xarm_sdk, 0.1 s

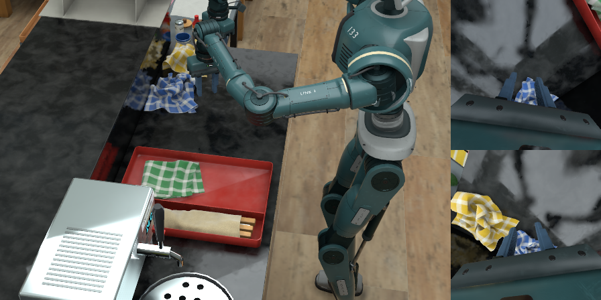R 534 -151 125, 0 1 -100, -76 64 0, 38. L 532 76 124, 1 0 -100, 87 50 1, 38. Base. Camera 245 1690 1359, 10 -73 -67, -99 -15 1
right.set_servo_cartesian([533.7, -151.1, 125.2, 179.9, 0.4, -130.1])
right.set_gripper_position(295)
left.set_servo_cartesian([531.7, 75.7, 123.7, 179.4, 0.1, 119.9])
left.set_gripper_position(295)
base.move(0.0, 0.0, 0.0)

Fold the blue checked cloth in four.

right.set_servo_cartesian([535.4, -145.5, 124.2, 179.9, 0.4, -130.6])
right.set_gripper_position(264)
left.set_servo_cartesian([533.3, 79.9, 123.7, 179.4, 0.1, 120.9])
base.move(0.0, 0.4, 0.0)
